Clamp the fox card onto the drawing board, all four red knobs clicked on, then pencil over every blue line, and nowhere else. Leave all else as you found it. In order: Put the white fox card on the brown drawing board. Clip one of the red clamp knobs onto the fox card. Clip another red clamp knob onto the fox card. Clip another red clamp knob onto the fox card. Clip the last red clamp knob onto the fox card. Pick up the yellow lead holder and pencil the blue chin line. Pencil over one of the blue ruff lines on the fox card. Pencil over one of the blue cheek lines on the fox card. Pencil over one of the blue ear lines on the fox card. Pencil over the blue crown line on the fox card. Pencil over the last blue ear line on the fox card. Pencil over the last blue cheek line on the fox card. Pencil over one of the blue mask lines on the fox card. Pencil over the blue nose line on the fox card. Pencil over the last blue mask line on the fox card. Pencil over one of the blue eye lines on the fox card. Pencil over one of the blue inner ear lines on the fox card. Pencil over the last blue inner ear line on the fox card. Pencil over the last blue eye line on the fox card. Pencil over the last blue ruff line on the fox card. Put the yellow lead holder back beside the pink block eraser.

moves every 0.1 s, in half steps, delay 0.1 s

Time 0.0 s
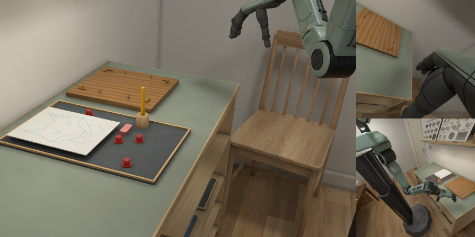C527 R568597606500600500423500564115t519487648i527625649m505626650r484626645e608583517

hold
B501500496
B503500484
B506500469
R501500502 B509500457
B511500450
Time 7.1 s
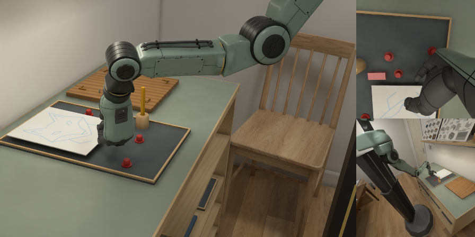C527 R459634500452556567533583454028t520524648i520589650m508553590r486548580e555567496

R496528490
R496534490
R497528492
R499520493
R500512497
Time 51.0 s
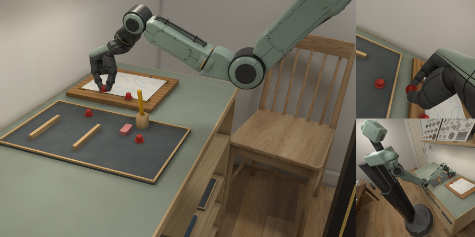C527 R446629570501600499425501566004t519539648i522571650m508553577r486551568e551594530

R466490599503536500500
R476506572501526501500
R486522540501514501500
R496518516
hold
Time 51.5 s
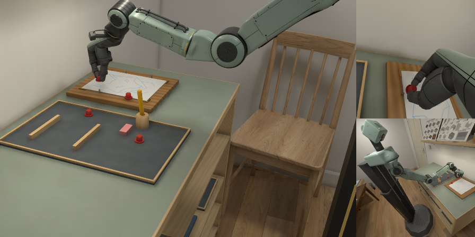C527 R440631587501600499440501580004t519539648i522571650m508554576r486551568e542584537

hold
R499502499
hold
R500510497
R499528493
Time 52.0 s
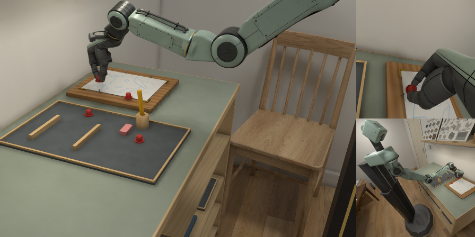C527 R440632587500600500440500580004t519539648i522571650m508554576r486551568e542585536

R499534493
R499528496
R500520500
R501516501501502501500
R501512501
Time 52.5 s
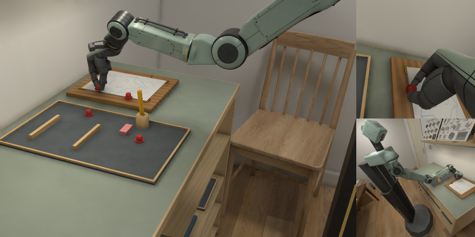C527 R440639586500600500440500580004t519539648i522571650m508554576r486551568e542585536

R500506500500500500500
hold
R500498500
Rt502511497r500501499
R500504500t503518494i502483493r500501500
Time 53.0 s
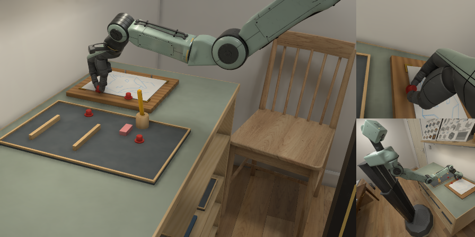C527 R440640586500600500440500580004t519539648i522571650m508554576r486551568e542586536

R500512500t503521493i503479492
R500518500t504522493i504478492
R500524500
R500534500t503522492r500500499
R500544497
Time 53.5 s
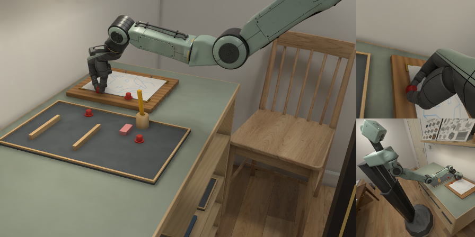C527 R440642586499600501440499580004t520539648i523569650m508554576r486552568e542585536

R500548497
hold
R501538496
R501522496
R501510496
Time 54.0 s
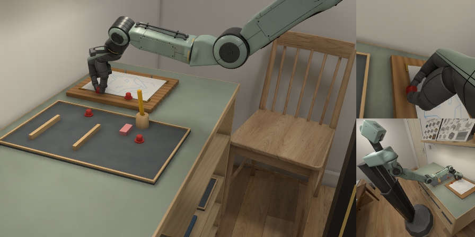C527 R439642586499600501441499580004t519538648i523568649m508554576r486552567e542585536

R501498496
R501492496
hold
hold
R499496499t502517495i502484494
R500492497t500506499i500494498
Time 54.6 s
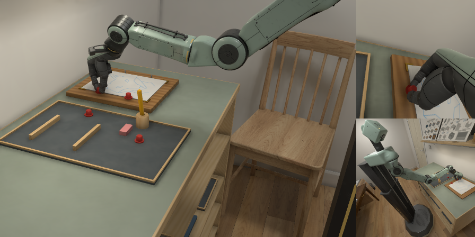C527 R440641586500600500440500580004t519539648i523569650m508554576r486552567e543586535

R499466490500494500500t500499500i500501500
R497438477500486500500
R497446443500470500500t500498500
R496476414499452499500t501495500i499507500m500498504r500498505
R495492404499444499500t501492500i498510500m500499504r500496508
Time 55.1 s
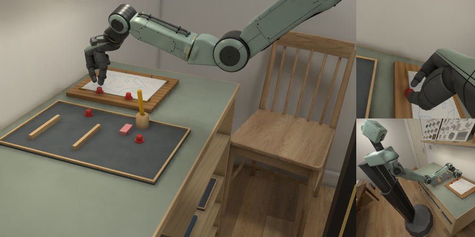C527 R439631577500600500428500569005t519538648i523570650m508554576r486552567e545589532

R493494402500444500500t501492501i498510500m500499509r500497508
R495500401500444500500t500496501i498506500m500500506r500499507
R495510407499448499500r500500505
R497532438497464500500m500500503
R497550469497482500500
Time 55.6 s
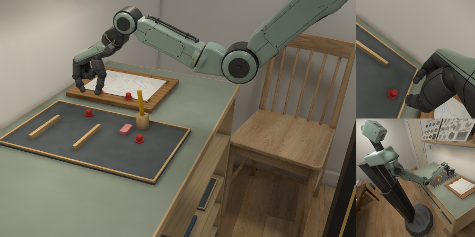C527 R437631551500600501403500526018t520530649i520582650m508552585r487548579e549593527

R500538492m500500503
R501512499m500500503
hold
R500500500
R499504501t500503500i500498500
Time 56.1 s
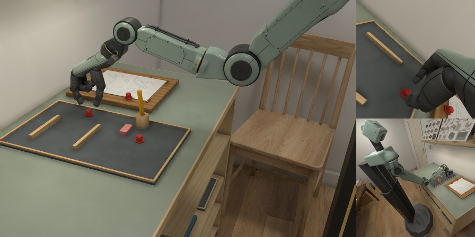C527 R437637549500600500402500521017t520530649i520582650m508552589r487548579e550594527

R500524500t500506500i501495500
R501540501t500506500
R503538500t500506500i501495500
R500524500t500505500i500495500
R500512500t500505500i500495500
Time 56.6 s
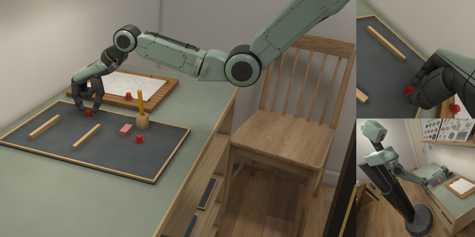C527 R437645549500600500402500521007t520538649i521576650m508552589r487548579e551594527

Rt499505500i500495500
Rt500503499i500498499
Rt500507498i501493498m500500498r500500499
Rt501511496i502489496m500499496r500500496
R501496501t501513496i502487496
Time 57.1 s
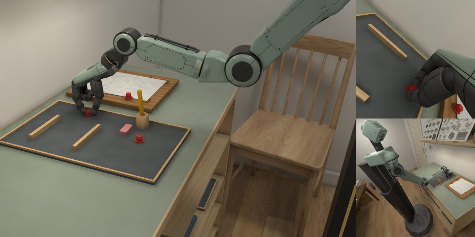C527 R437645549500600500402500521003t519541649i521573650m508552588r487548579e551594527

R503468508i502487496m500500496r500500496
R506438523500502500500t502513496m500500496r500500497
R511438557500510500500m500500496r500500497
R520458591500514500500m500500496r500501497
R522472610499516499500
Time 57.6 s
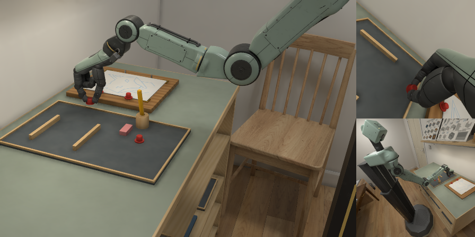C527 R439635558500600500403500526002t520541649i521573650m508552582r487548573e551593531

R524476617499518499500m500500496r500501497
R525478616500518500500
R527478615503518500500m500501497r500501497
R527478615501518499500
R525478616500518500500
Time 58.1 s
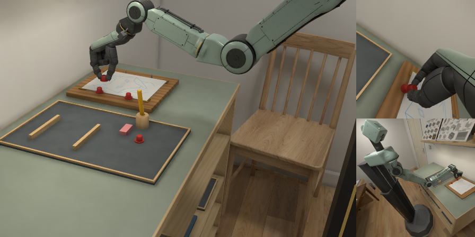C527 R446628590500600500409500542002t520541649i521573650m508553577r486550568e550588545

R525480616501518501500m500501499r500502499
R525480616503518500500
R525478616501518499500
R524482612500518500500
R522502596501516501500
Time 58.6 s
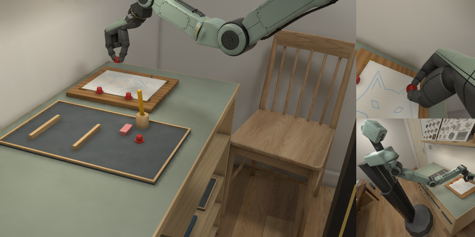C527 R453622623500600499418501557003t520541649i521573650m508554576r486552567e548578560

R517526576503512500500
R510542544
R503544514501502501500
R500532500
hold
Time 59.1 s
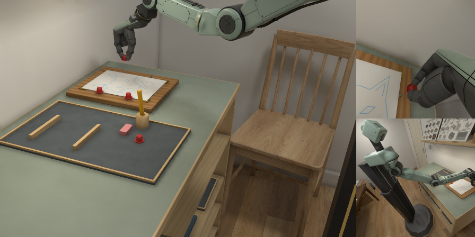C527 R457631637500600499422500563003t520541649i521573650m508554576r486552567e548574565

hold
hold
R501518490
R504534484
R503534489
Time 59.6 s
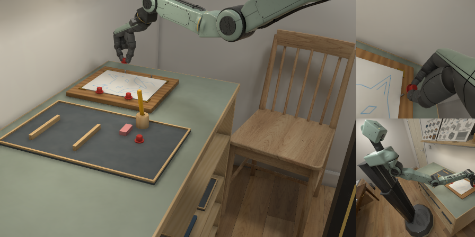C527 R457634635500600500422500563003t520541649i521573650m508554576r486552567e549576564

R500524497
R500518500
R500514500
R500508500
hold
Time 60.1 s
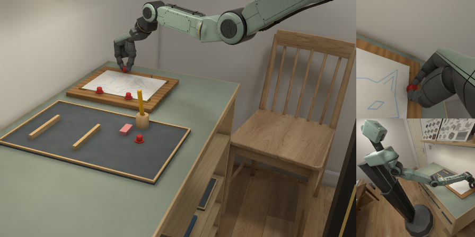C527 R457640635500600500422500563003t520542649i521573650m508554576r486552567e549576564

hold
hold
R500508500t503518494i503481494
R500516500t503522492i504478492
R500522500
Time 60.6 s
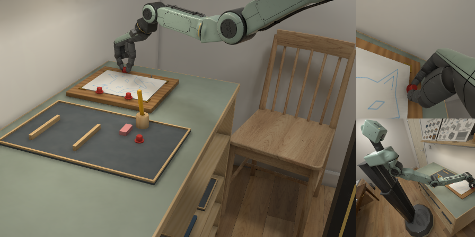C527 R457641635500600500422500563002t520542648i521573650m508554576r486552567e549576564

R501528499i504478492
R501538499
R501546496
hold
R503544494
